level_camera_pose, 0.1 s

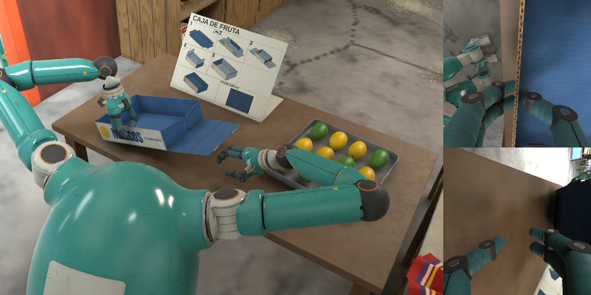R 61 980 1074, -71 57 42, -48 -82 30, 33, tips 0 -25 145, 12 25 147, -12 25 146. L -252 951 1175, 26 95 -16, 52 0 85, 0, tips 0 7 144, 12 -6 146, -12 -6 146. Base. Camera 1839, 3 64 76, 100 -5 0
R515745519429557542452418530033t500500500i500500500m500500500 L437738544526595484552500585000t500500500i500500500m500500500 B500500500

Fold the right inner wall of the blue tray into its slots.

R512739520429557542452418530033t500499500 L437739543525596485552500585000t500471480i500527484m500524486
